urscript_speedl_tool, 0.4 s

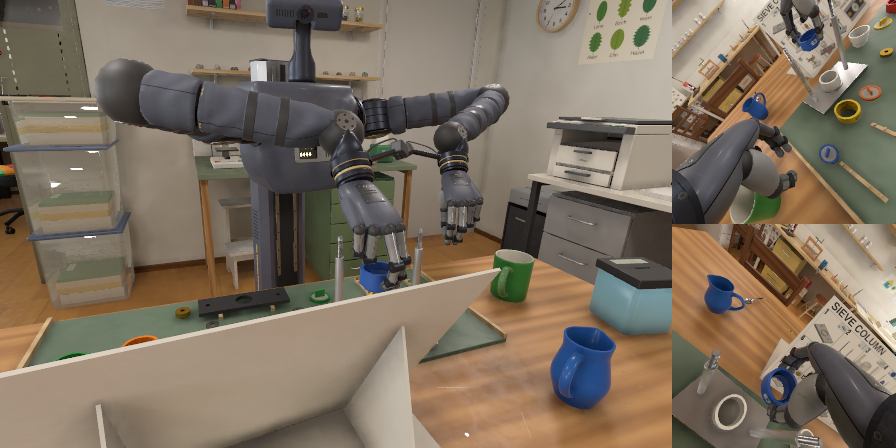R 70 243 520, 0 100 -1, 45 -1 -89, 50, tips 15 13 124, 24 78 125, 6 78 125, -10 43 57, -22 41 52. L 247 269 768, 0 100 0, -4 0 100, 27, tips 15 -26 124, 23 -68 125, 7 -68 125, -10 -40 66, -21 -39 60. Base. Camera 411, 1 31 95, 100 -2 0

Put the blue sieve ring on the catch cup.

speedl(in_tool([0.064, -0.084, 0.131, 0.00, 0.00, 0.00]), a=5) # right
rq_move(162) # right
set_thumb([0.002, 0.004, 0.001]) # right
set_index([0.000, 0.000, 0.000]) # right
set_middle([0.000, 0.000, 0.000]) # right
set_ring([0.000, 0.002, -0.003]) # right
set_little([-0.002, 0.002, -0.003]) # right
speedl(in_tool([0.000, 0.000, 0.000, 0.00, 0.00, 0.00]), a=5) # left
rq_move(183) # left
set_thumb([0.000, 0.000, 0.000]) # left
set_index([0.000, 0.000, 0.000]) # left
set_middle([0.000, 0.000, 0.000]) # left
set_ring([0.000, 0.000, 0.000]) # left
set_little([0.000, 0.000, 0.000]) # left
set_base([0.000, 0.000, 0.000])
